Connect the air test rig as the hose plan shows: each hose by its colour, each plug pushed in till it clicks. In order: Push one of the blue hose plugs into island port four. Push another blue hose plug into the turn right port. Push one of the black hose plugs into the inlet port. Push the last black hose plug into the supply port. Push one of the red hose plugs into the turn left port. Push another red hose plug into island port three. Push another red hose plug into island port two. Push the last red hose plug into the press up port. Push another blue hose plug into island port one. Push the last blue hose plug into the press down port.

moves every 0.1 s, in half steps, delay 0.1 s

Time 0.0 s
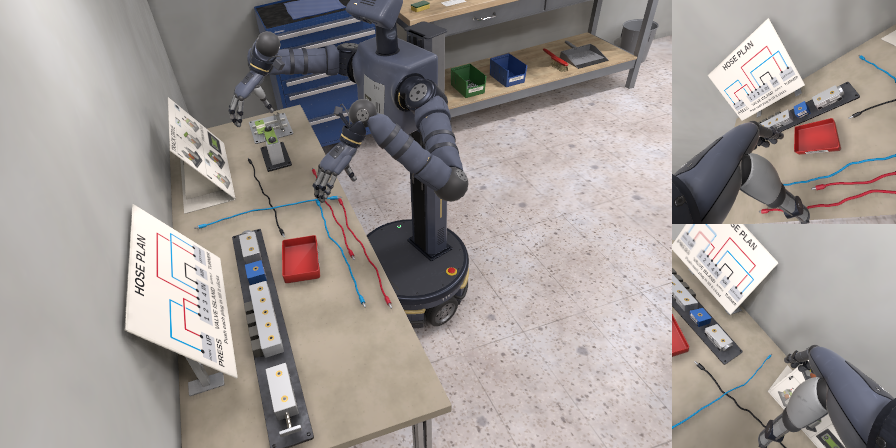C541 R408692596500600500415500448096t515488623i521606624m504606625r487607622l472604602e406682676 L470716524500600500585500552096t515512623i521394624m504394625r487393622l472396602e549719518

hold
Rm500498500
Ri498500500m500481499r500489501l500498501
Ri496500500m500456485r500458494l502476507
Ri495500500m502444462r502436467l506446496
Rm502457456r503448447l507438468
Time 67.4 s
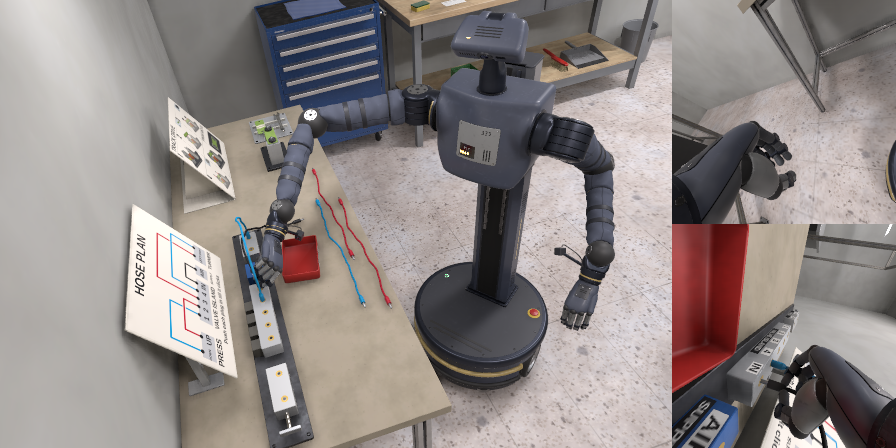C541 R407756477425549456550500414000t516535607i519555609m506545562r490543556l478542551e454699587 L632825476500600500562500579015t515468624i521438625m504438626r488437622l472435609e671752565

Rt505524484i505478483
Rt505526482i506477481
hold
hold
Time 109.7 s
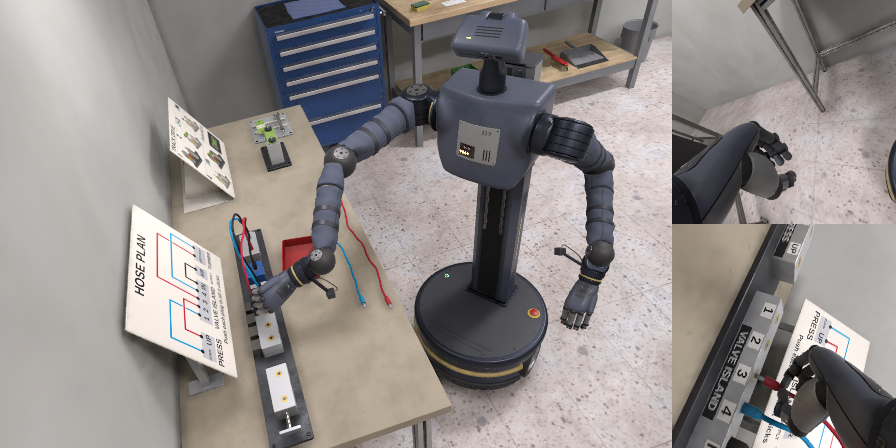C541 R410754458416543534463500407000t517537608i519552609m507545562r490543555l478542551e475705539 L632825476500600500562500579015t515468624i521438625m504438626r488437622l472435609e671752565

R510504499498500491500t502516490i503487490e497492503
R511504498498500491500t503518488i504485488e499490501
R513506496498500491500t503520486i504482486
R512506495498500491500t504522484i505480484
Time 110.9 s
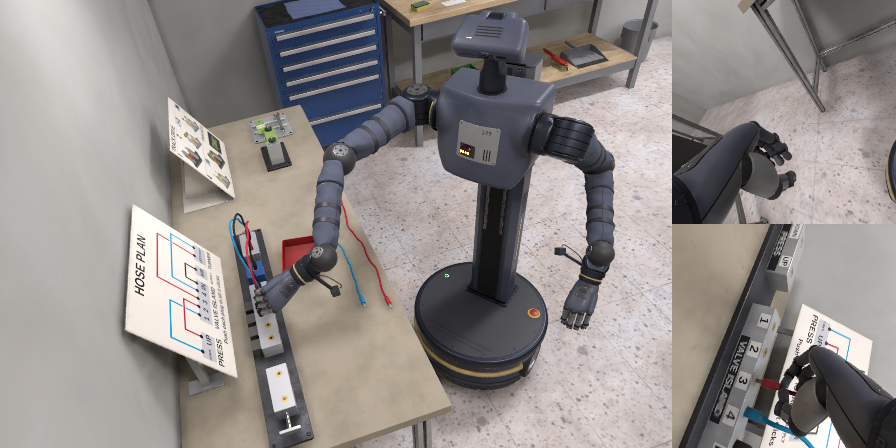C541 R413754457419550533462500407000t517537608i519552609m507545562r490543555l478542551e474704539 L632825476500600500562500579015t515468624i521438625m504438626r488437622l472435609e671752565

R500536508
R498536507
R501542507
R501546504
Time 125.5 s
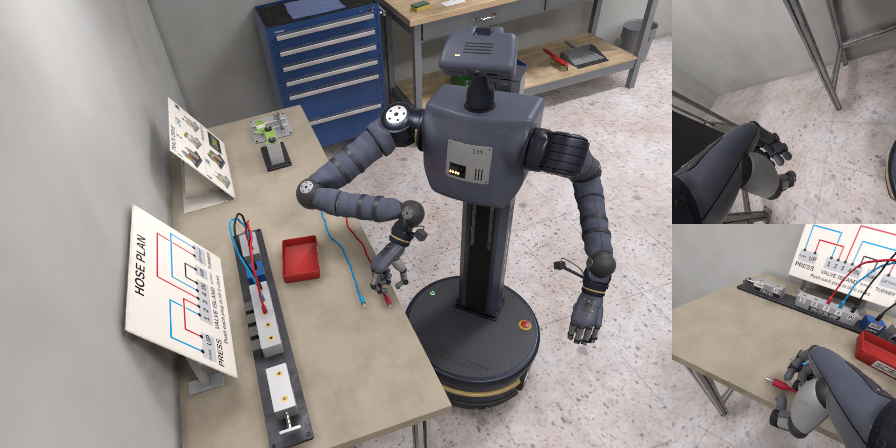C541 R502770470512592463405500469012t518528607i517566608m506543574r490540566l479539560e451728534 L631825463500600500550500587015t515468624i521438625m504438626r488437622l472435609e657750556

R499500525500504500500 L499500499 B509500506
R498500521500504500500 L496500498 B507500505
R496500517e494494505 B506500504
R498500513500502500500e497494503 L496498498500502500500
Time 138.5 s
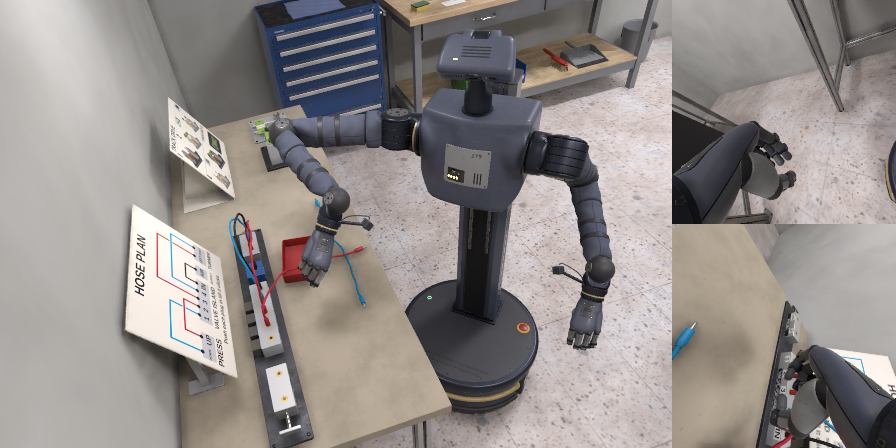C541 R451750473453588502496500400011t518528606i517566608m506543574r490540566l479539560e435692563 L629825459500600500549500587015t515468624i521438625m504438626r488437622l472435609e654752553

R537502582503478468500
R537502582503478468500
R537502582504478469500
R537502582504478469500
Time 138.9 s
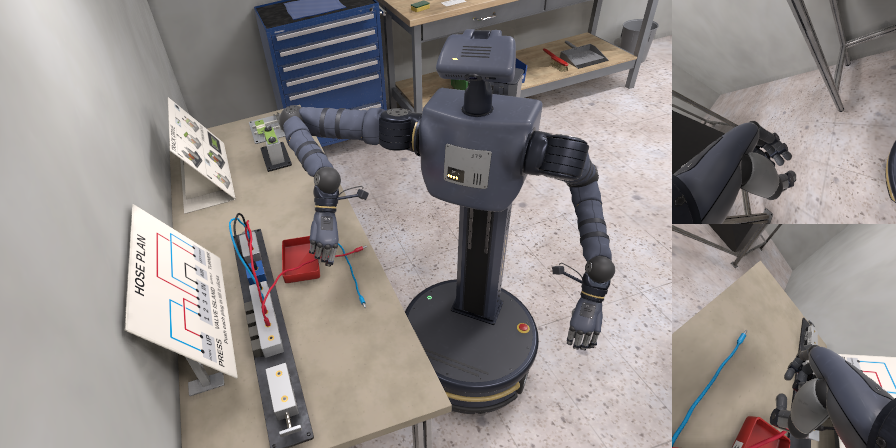C541 R460751491474597497512500401011t518528606i517566608m506543574r490540566l479539560e440696588 L629825459500600500549500587015t515468624i521438625m504438626r488437622l472435609e654752553

R537502582507478469500
R537504582508478468500e553526582
R536512581510478469500e551526567
R534526575510478469500e546522553
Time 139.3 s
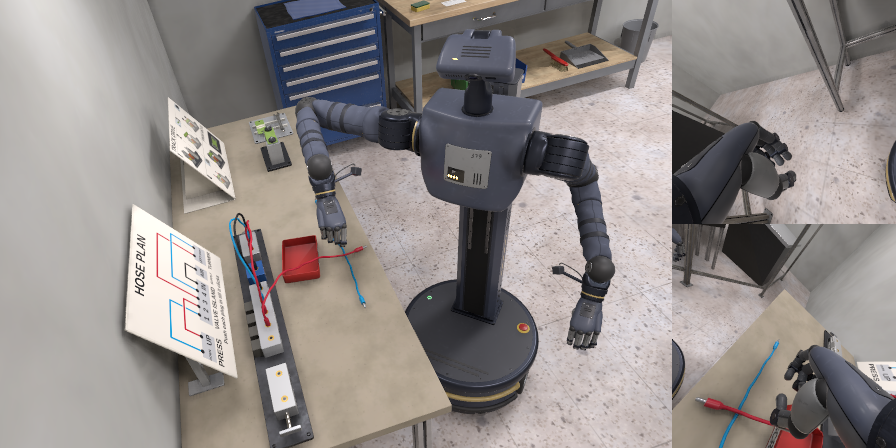C541 R469752508497600498528499404011t518528606i517566608m506543574r490540566l479539560e451700608 L629825459500600500549500587015t515468624i521438625m504438626r488437622l472435609e654752553

R529548561513478469500
R519566542513478472500
R509570522512482478500
R502560509508488485500
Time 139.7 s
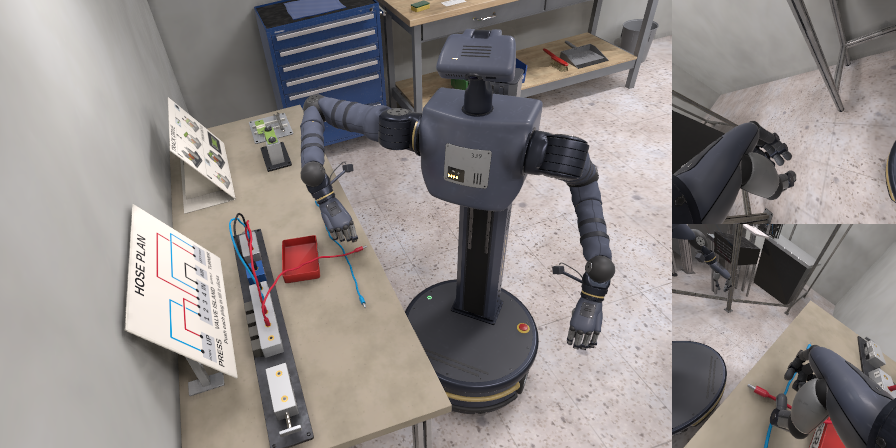C541 R476762520517598507543500410011t518528606i517566608m506543574r490540566l479539560e456703615 L629825459500600500549500587015t515468624i521438625m504438626r488437622l472435609e654752553

R500536503503494492500
R500516500
hold
R500500500
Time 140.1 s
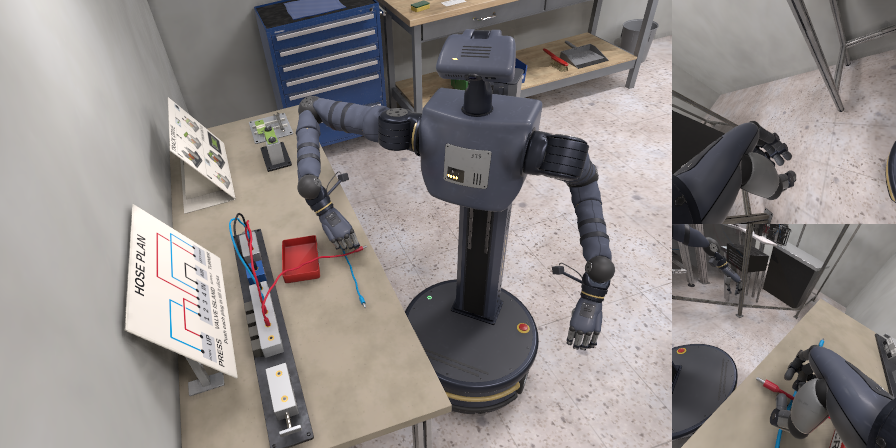C541 R476769520522597511547499412011t518528606i517566608m506543574r490540566l479539560e453701611 L629825459500600500549500587015t515468624i521438625m504438626r488437622l472435609e654752553

hold
hold
R506524497507506490500
R512546495512512481500
R510550493509510483500
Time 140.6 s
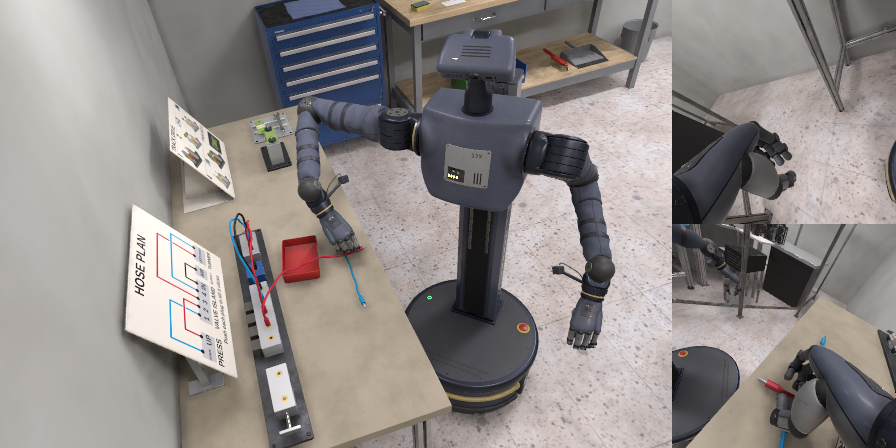C541 R477772520526596513544500410011t518528606i517566608m506543574r490540566l479539560e452701610 L629825459500600500549500587015t515468624i521438625m504438626r488437622l472435609e654752553

R504536496
R503520500
R501508501500502500500
hold
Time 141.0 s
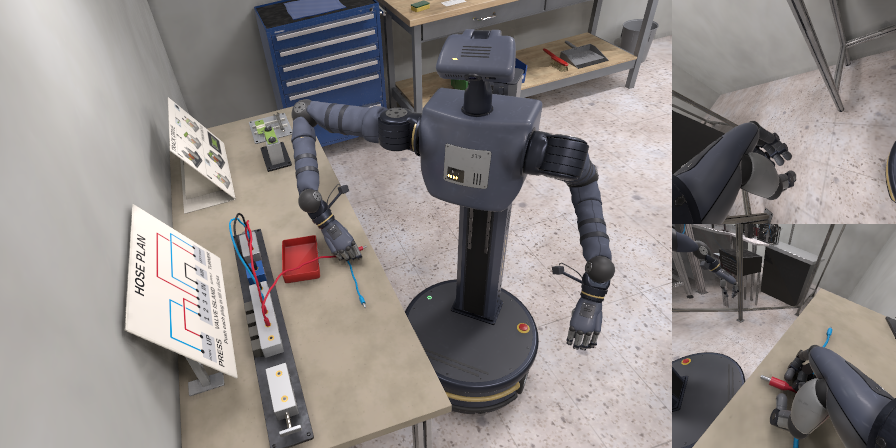C541 R478779519532594515541500409011t518529606i517566607m506543574r490540566l479539560e448700604 L629825459500600500549500587015t515468624i521438625m504438626r488437622l472435609e654752553

hold
Rt500503501i500496501
Rt500504501
Ri501496500
Rt500503500i501495500
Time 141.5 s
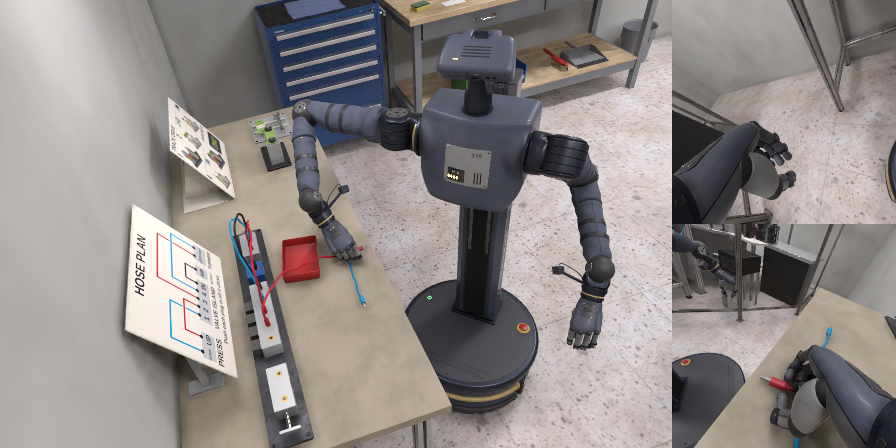C541 R478779519532594515541500409008t518530606i518563608m506543574r490540566l479539560e448700605 L629825459500600500549500587015t515468624i521438625m504438626r488437622l472435609e654752553

Ri501495500
Rt499502500i500495500
Rt499502500i500495500
Rt500503498i501496498r500500499
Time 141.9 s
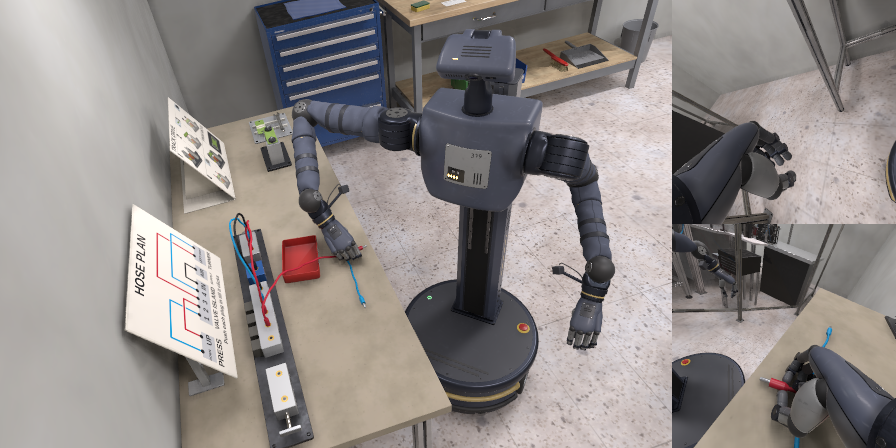C541 R478779519532594515541500409003t518533606i519559608m507543574r490540566l479539560e448700605 L629825459500600500549500587015t515468624i521438625m504438626r488437622l472435609e654752553

Rt501513494i503488493m500500497r500500497l500500498
Rt502521487i504481486l501500497
R500498500t502523486i502479485m500500497r500500497
R500480500i499481487m500500497r500500497l501501497
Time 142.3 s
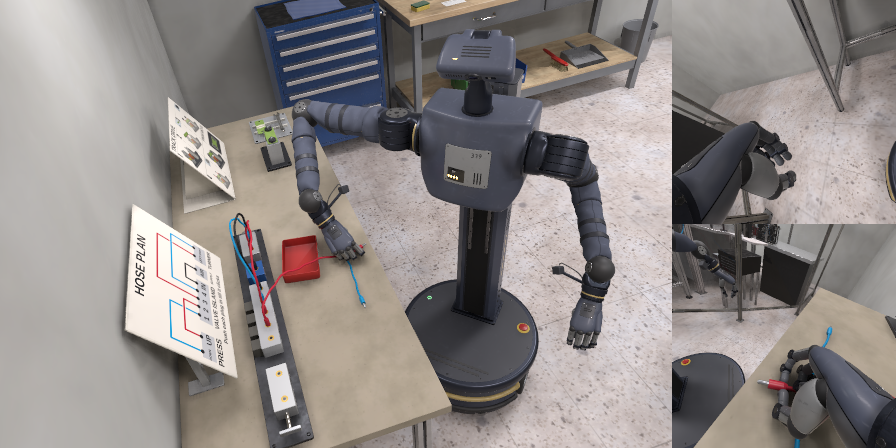C541 R478779520532594515541500409000t518535605i524556607m507543572r490540564l479539558e448700605 L629825459500600500549500587015t515468624i521438625m504438626r488437622l472435609e654752553

R500456500498500504500t504521488m500500497r500500497
R499430499494502511500t504517491i503484491m500500497r500500497l500500498
R497414494491504519500t503513494i502488494m500500497r500500497l500500498
R494410479490506525500m500500497l500500498
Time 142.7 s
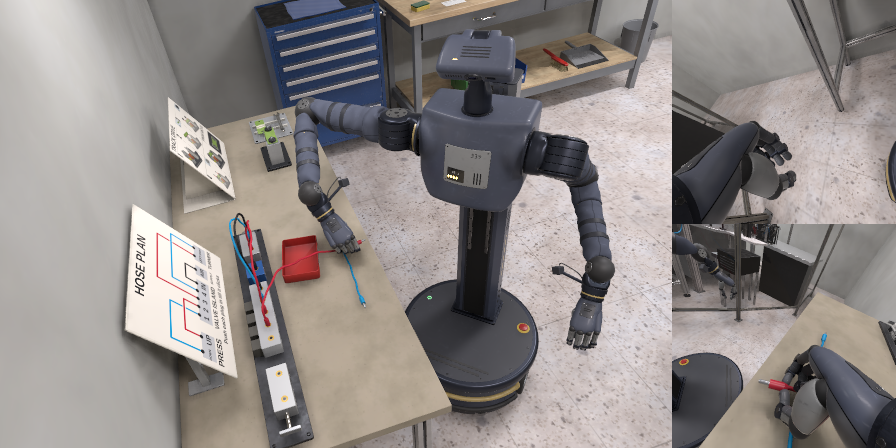C541 R478770519529595513540500408000t516536606i519555607m507543568r490540561l479540555e451701609 L629825459500600500549500587015t515468624i521438625m504438626r488437622l472435609e654752553

R486418456489506526500t503516491i503485491m500500497r500501497l500501498
R476440432489506526500t504519489i503482488m500500497l500501498
R468464415490506528500t503518490i502483489l500501498
R467482405490506528500t502514493i502487492m500501498r499501498l500501498
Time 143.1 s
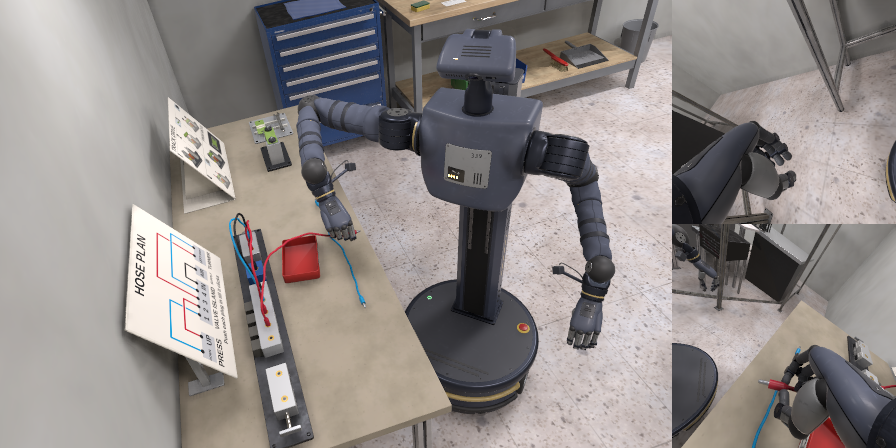C541 R474754511510599504536500407000t517535606i519556608m507543565r490540558l479541552e451700609 L629825459500600500549500587015t515468624i521438625m504438626r488437622l472435609e654752553

R469490404489506526500t502513493i502488493
R469494404489508526500t503515492i503486491m500501499r499502499
R466494404489508529500t503518490i502483489
R466494404490506531500t504520488i503482487m500501500r500502500e473480403
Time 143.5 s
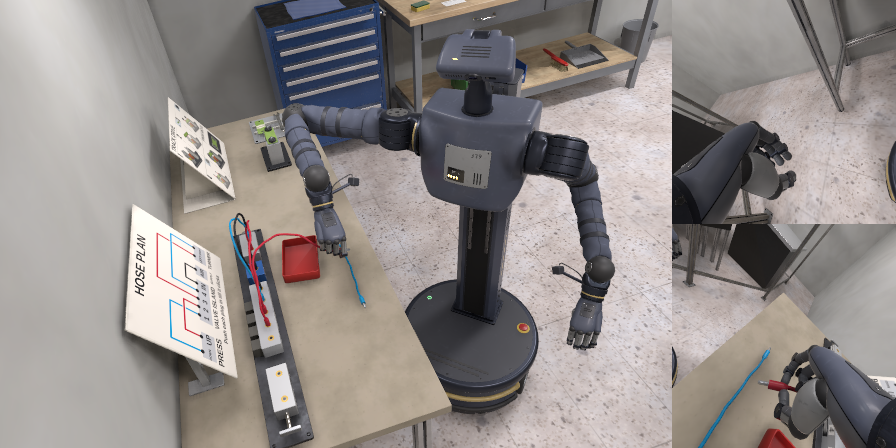C541 R466751490490599497531500405000t516535606i520556608m507544563r490541556l478542551e441696590 L629825459500600500549500587015t515468624i521438625m504438626r488437622l472435609e654752553

R464494405492506529500t504522486i505480486
R464494405492506529500t504524484i505478484
R467496405492506529500
R467494405492506529500
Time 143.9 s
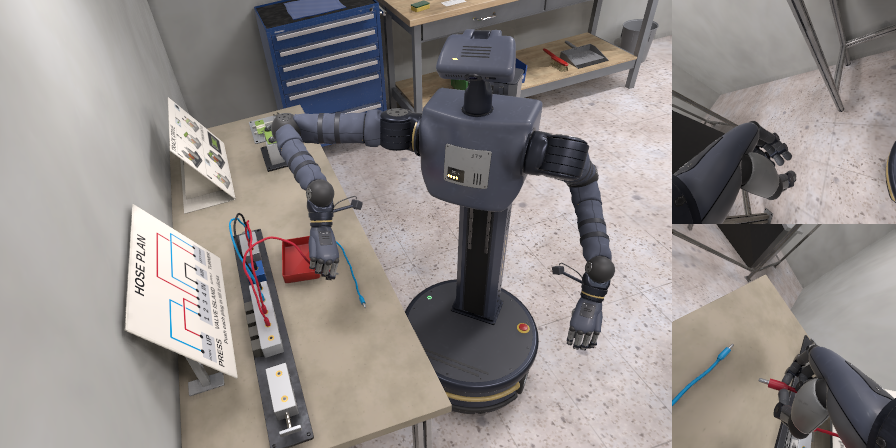C541 R458749469469595492526501404000t517536606i519555608m507545563r490543556l478542551e436693570 L629825459500600500549500587015t515468624i521438625m504438626r488437622l472435609e654752553

R464496405492506529500e504492404
R464496405493506531500e508490408
R464496405493508531500e514494409
R464496405493508531500
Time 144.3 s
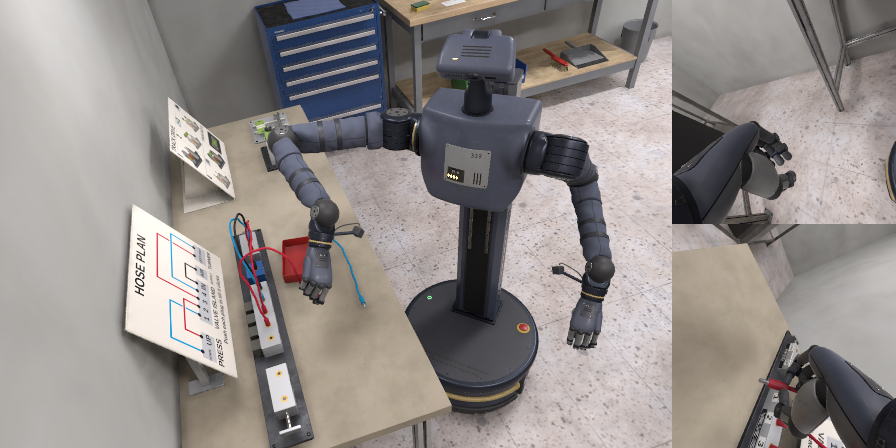C541 R450747449449586489522501402000t517536606i519555608m507545563r490543556l478542551e436691549 L629825459500600500549500587015t515468624i521438625m504438626r488437622l472435609e654752553

R464496405493506531500
R464496405493506531500
R463498406496506531500e536504412
R457506412496506531500
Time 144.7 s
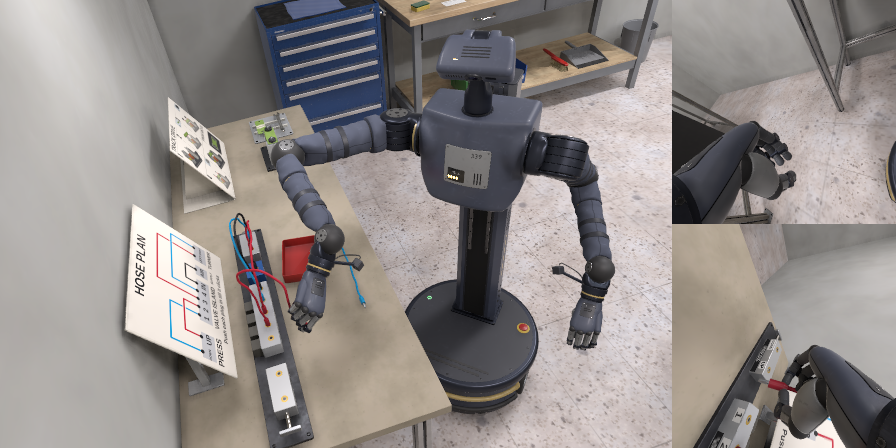C541 R442745428431572489516500401000t517536606i519555608m507545563r490543556l478542551e441692530 L629825459500600500549500587015t515468624i521438625m504438626r488437622l472435609e654752553

R453516419496506531500
R449532441497504527500
R449538465496504522500
R454538485497502514500
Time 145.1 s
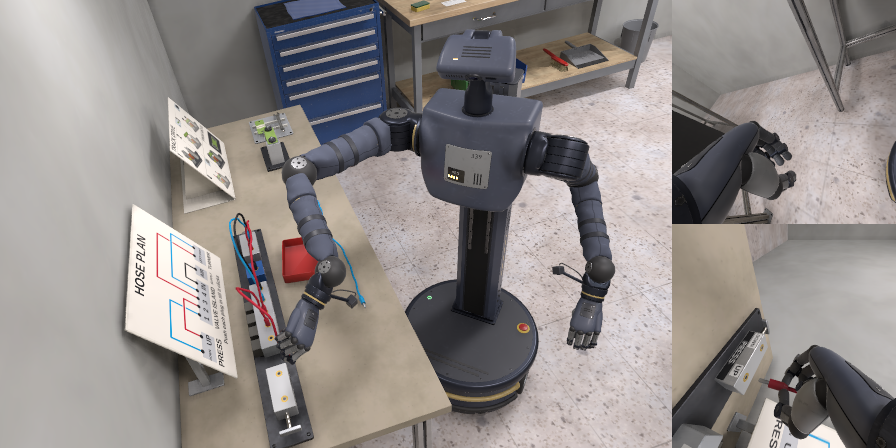C541 R432747411418556491512501401000t517536606i519555608m507545563r490543556l478542551e449696514 L629825459500600500549500587015t515468624i521438625m504438626r488437622l472435609e654752553

R466532496
R479520500500500503500t504522485i505479485
Rt503518489i504483489m500500499r500501499
Rt503514492i503486492m500500498r500501498l500501499
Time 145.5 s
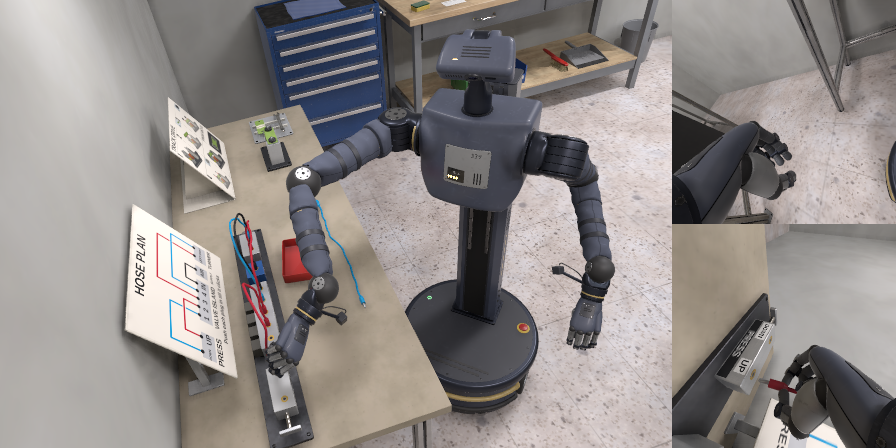C541 R425753409414551491511500401000t517536606i519555608m507545563r490543556l478542551e451701512 L629825459500600500549500587015t515468624i521438625m504438626r488437622l472435609e654752553

R499500501t502512494i502489494m500500499r500500499
hold
Ri502488493m500500501r500500501l500499501
hold
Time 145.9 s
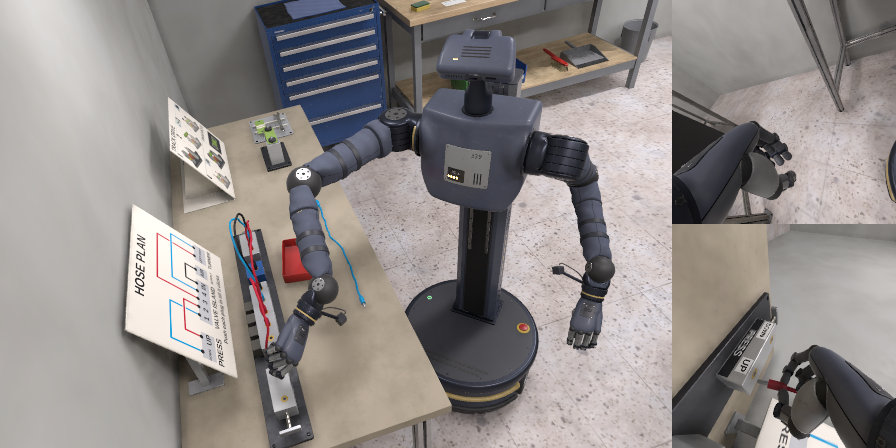C541 R424753409414550491511500401000t517536606i522555609m507545561r490543555l478543550e451701512 L629825459500600500549500587015t515468624i521438625m504438626r488437622l472435609e654752553

hold
hold
hold
hold
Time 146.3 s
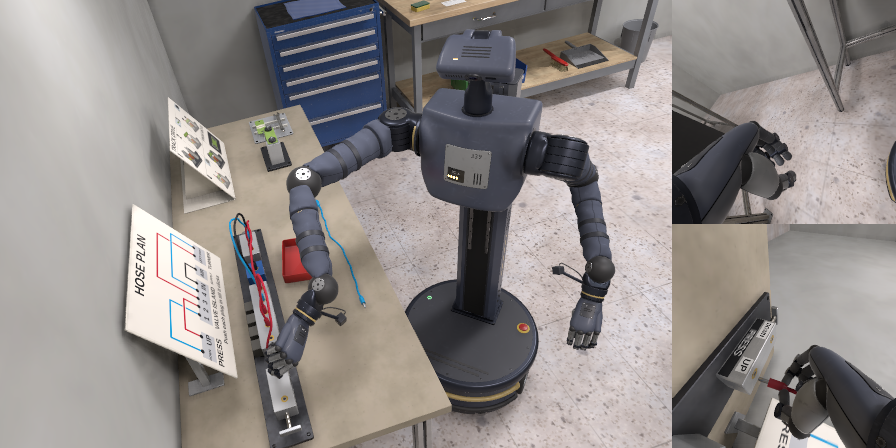C541 R424754409414550491511500401000t516536606i518556609m507545562r490544556l478542551e451701512 L629825459500600500549500587015t515468624i521438625m504438626r488437622l472435609e654752553

hold
hold
hold
R502506496
R505510493
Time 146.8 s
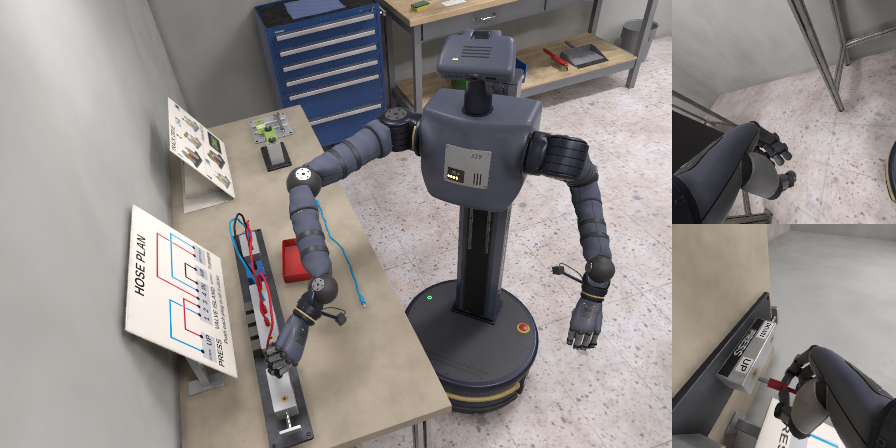C541 R424754409414550491511500401000t516536606i519556609m507545562r490544556l478542551e451701512 L629825459500600500549500587015t515468624i521438625m504438626r488437622l472435609e654752553

R506514495
R503512497e504500496
R504510502
R507504505
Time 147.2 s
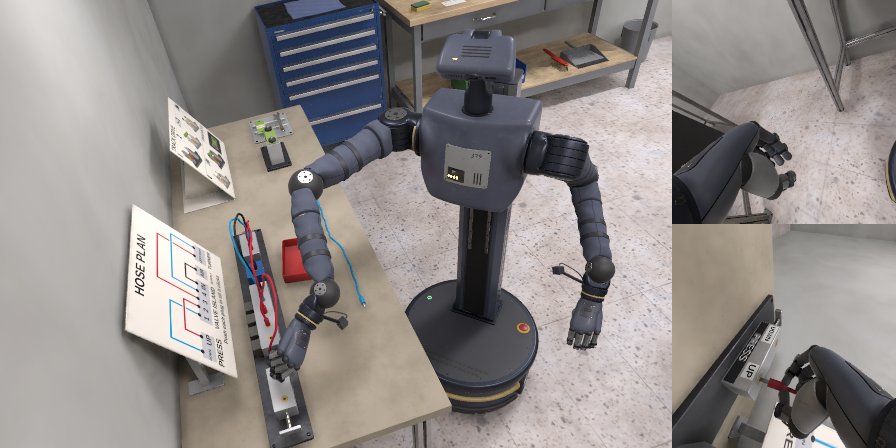C541 R425756408414550491511500401000t516536606i519556609m507545562r490544556l478542551e452702510 L629825459500600500549500587015t515468624i521438625m504438626r488437622l472435609e654751553

R508504506
R505504506
Rt503514493i503486491l501500500
R501504501t503517491i504484489
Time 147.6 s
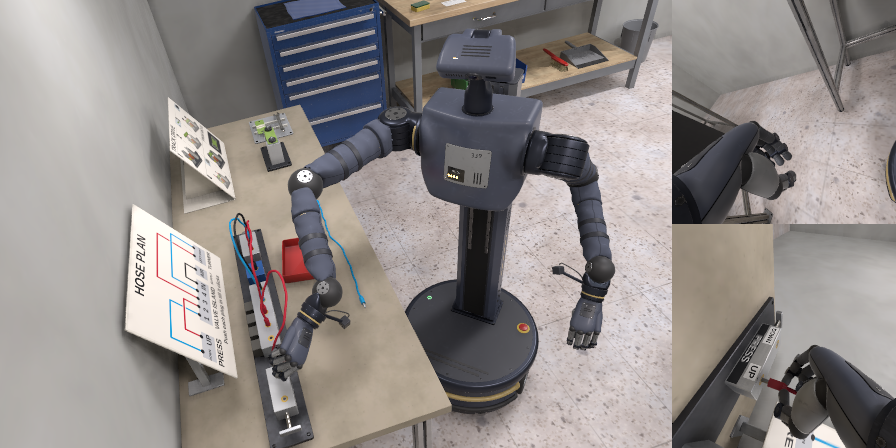C541 R426757409414550491511500401000t516536606i518556609m507545562r490544556l478542551e452702511 L629825459500600500549500587015t515468624i521438625m504438626r488437622l472435609e654751553

Rt503519489i504482487
Rt504521487i505480485
Rt504523485i505478483
Rt504524484
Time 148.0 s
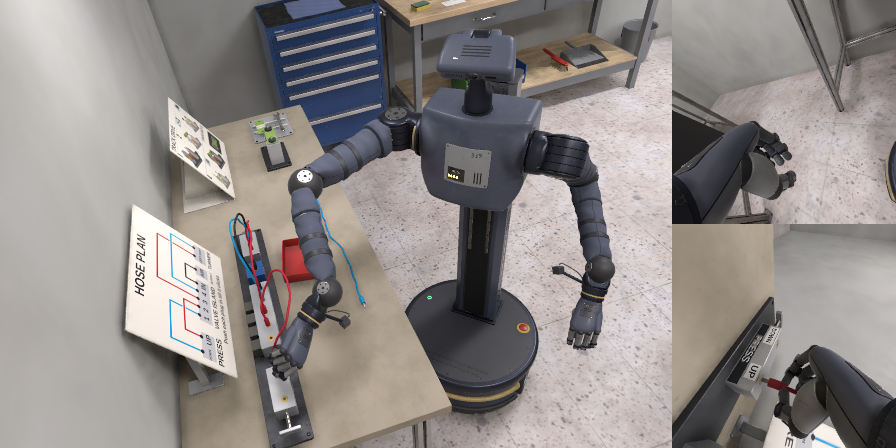C541 R426757409414550491511500401000t517536606i519556608m507545562r490544556l478542550e451702511 L629825459500600500549500587015t515468624i521438625m504438626r488437622l472435609e654751553

Ri505477483
hold
hold
hold
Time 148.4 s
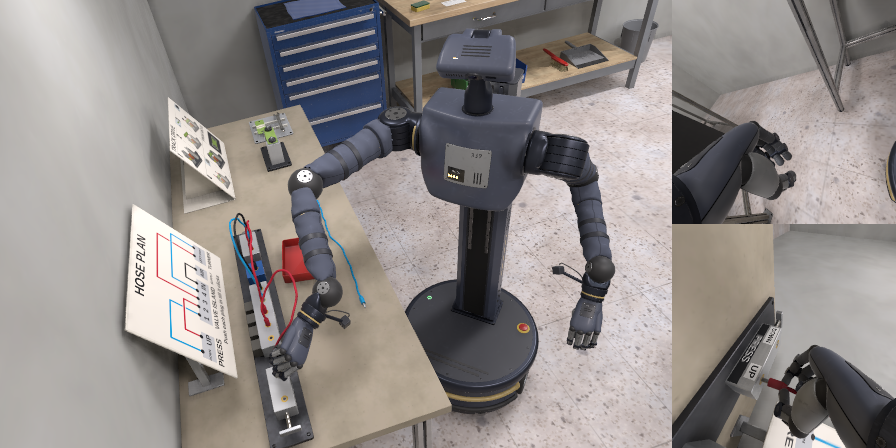C541 R426757409414550491511500401000t517537606i519556609m507545562r490544556l478542550e451702511 L629825459500600500549500587015t515468624i521438625m504438626r488437622l472435609e654751553

hold
R501504501501500501500
R501510501
R501520501
R500530503
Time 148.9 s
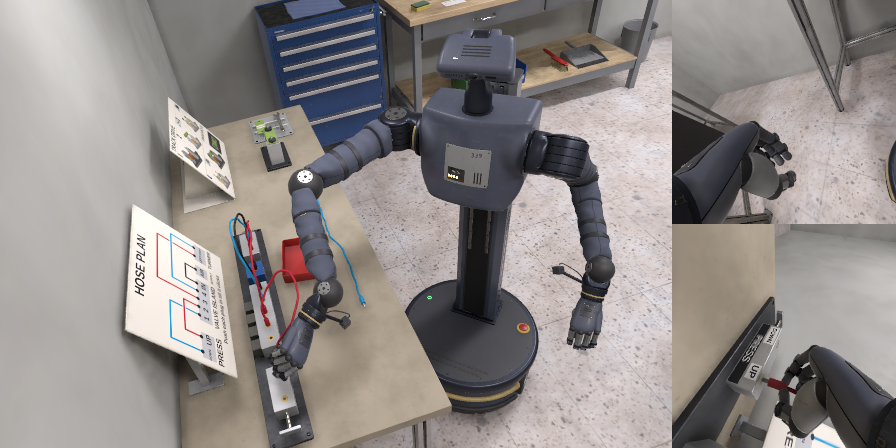C541 R426757409414549491510500401000t516537606i519556609m507545562r490544556l478542550e452703511 L629825459500600500549500587015t515468624i521438625m504438626r488437622l472435609e654751553

R498534504
R498536504
R497540506
R497540506
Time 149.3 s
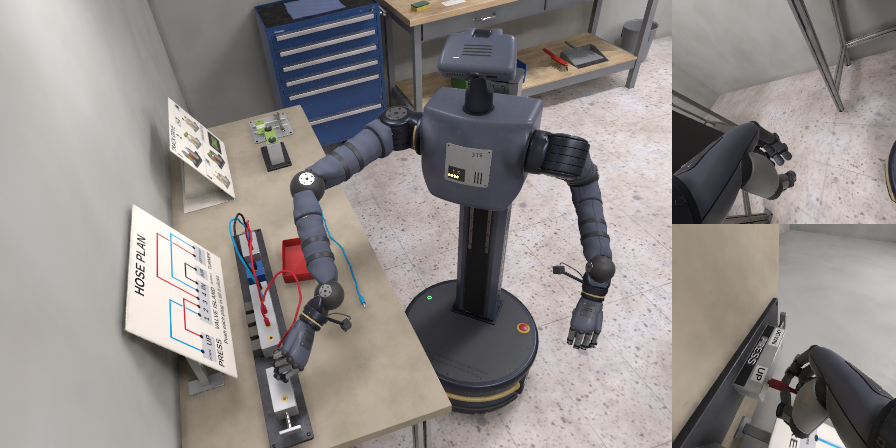C541 R427760409413549490510499401000t514537606i518556609m507545562r490544556l478542550e452705511 L630825459500600500549500587015t515468624i521438625m504438626r488437622l472435609e654751553

hold
hold
hold
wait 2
R498522504r500499500
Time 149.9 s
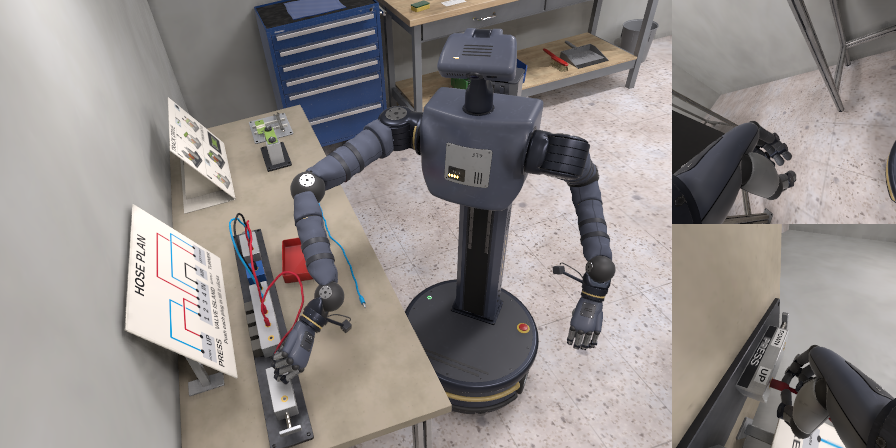C541 R426760409414549490510499401000t513537606i518556609m507545562r490544556l478542550e452706510 L630825459500600500549500587015t515468624i521438625m504438626r488437622l472435609e654751553

R500512503t506516490i504483488m500499503r500498502l500499501
R499506501t505503498i501497496m500499506r500499504l501499503
R499502501t503493501i499508499m500499510r500498508l501498507
R500500500t503491501i499510499m500499508r500499505l500499505
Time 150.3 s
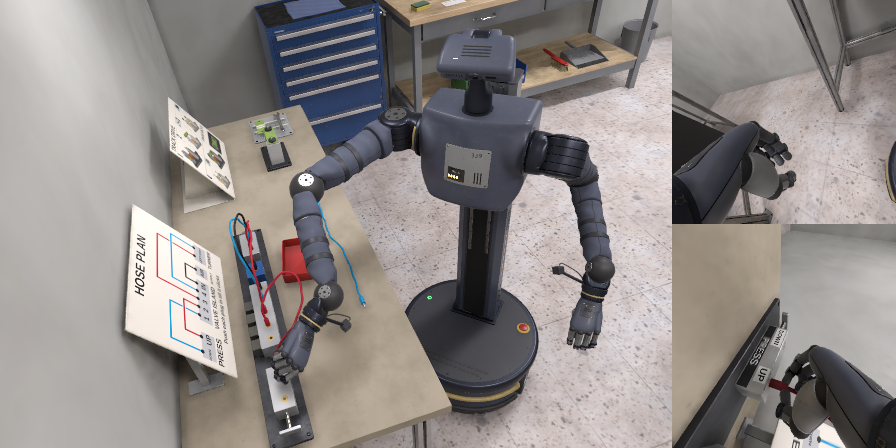C541 R426760409414550491510500401001t516536605i518559608m507544568r490542560l479540554e452705511 L629825459500600500549500587015t515468624i521438625m504438626r488437622l472435609e654751553

R504496502t502490502i499509500l500499503
R521480502t501495500m500500502r500500503l500500502e499482499
R539466505500502497500t500499500i500501500m500500502r500500503e499476499
R556466505500512489500i500499500e509474486
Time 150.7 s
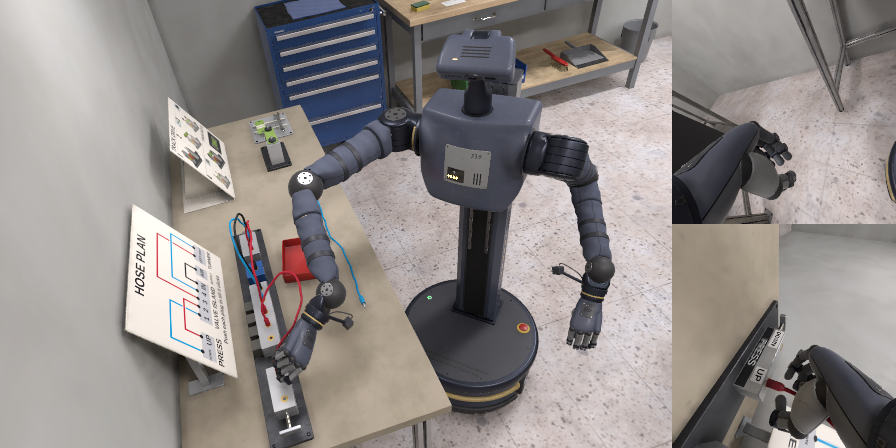C541 R429757409414550491510500401013t518527607i517567608m507543573r490541564l478539557e452703511 L629825459500600500549500587015t515468624i521438625m504438626r488437622l472435609e654752553

R559474508502522479500r500499502l500500502e515480481
R557482515501526472500t500501500i500499500e514484482
R553488525500528470500e507490490
R545488535498528472500
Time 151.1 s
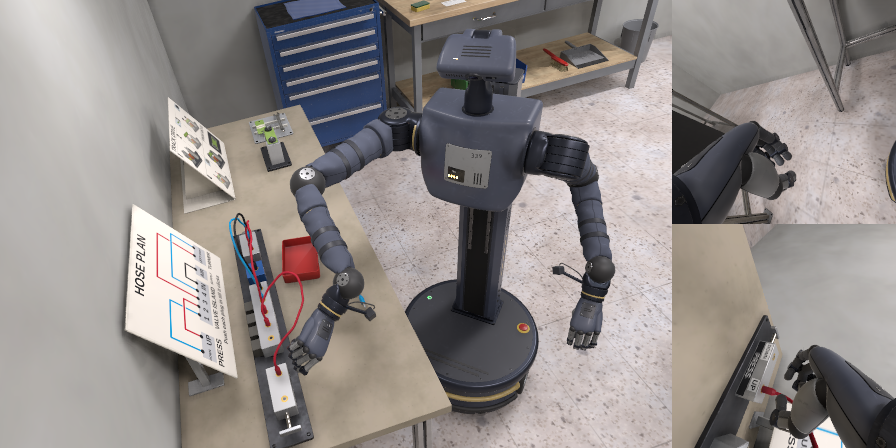C541 R442753412423563504495500400012t518528607i517566608m507543574r490540566l478539560e454699508 L629825459500600500549500587015t515468624i521438625m504438626r488437622l472435609e654751553

R541494544497528473500
R535496550496528471500
R532498552496528471500
R530498554494528473500
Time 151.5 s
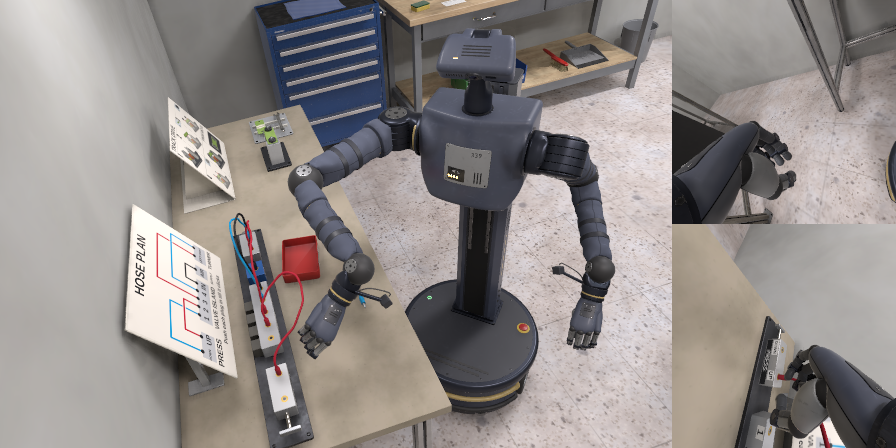C541 R451752422440578516475500403011t518528607i517566607m507543574r490540566l478539560e452699510 L629825459500600500549500587015t515468624i521438625m504438626r488437622l472435609e654751553

R529500555491528473500
R527502556490528474500e479502530
R527502556490528474500
R527500556487526474500
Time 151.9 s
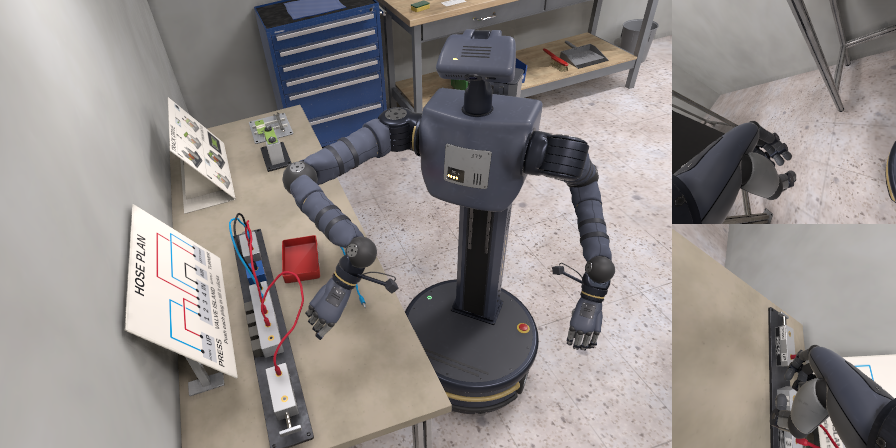C541 R458753434460589519456500410011t518528607i517566607m507543574r490540566l478539560e448700516 L629825459500600500549500587015t515468624i521438625m504438626r488437622l472435609e654752553

R529502555485526475500
R529502558485528475500
R529502558484528477500
R529500555483528478500
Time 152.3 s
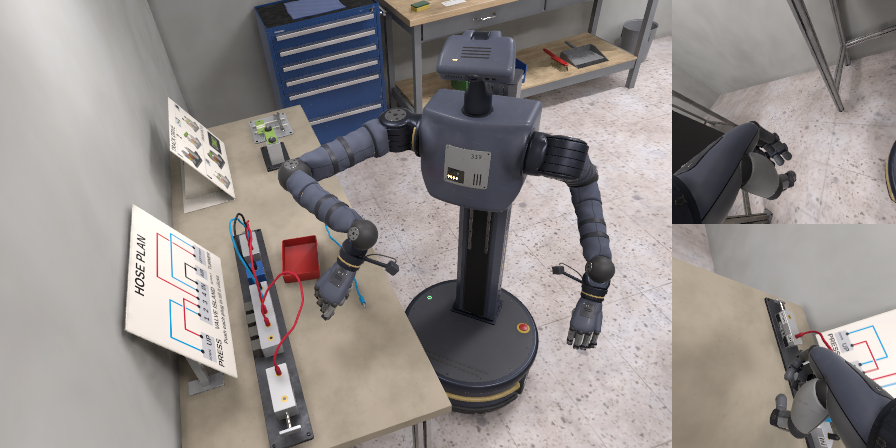C541 R466753446481597515439500421011t518528607i517566607m507543574r490540566l478539560e443703524 L629825459500600500549500587015t515468624i521438625m504438626r488437622l472435609e655752553

R529502555483528478500e484512542
R529502555481526479500e487506539
R530502557482526481500e485514543
R529504558481528482500e490520539
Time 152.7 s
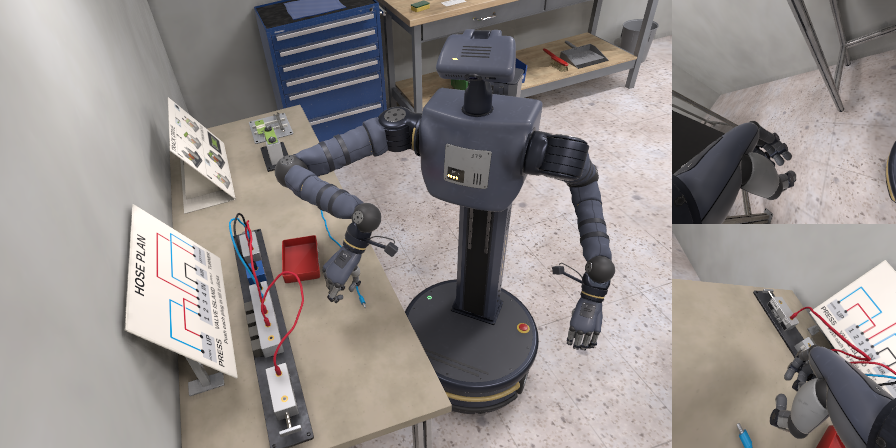C541 R473753458497600502424499434011t518528607i517566607m507543574r490540566l478539560e440705533 L629825459500600500549500587015t515468624i521438625m504438626r488437622l472435609e654752553

R529506555478528482500e491518541
R529518552477526483500
R525526548475526485500
R520540539477528486500
